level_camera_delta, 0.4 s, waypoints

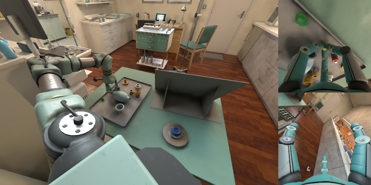R 530 312 -291, 41 7 91, 86 -37 -36, 142, tips 0 -82 147, 71 41 147, -71 41 147. L -202 514 587, 0 100 0, -70 0 72, 7, tips 0 11 146, 10 -5 146, -10 -6 146. Base. Head 50 42. Camera 547, 0 67 74, 100 0 0

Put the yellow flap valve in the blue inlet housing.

R500500500500500500500 L603399451513500495493t500490495i487507492m513507492 E500500
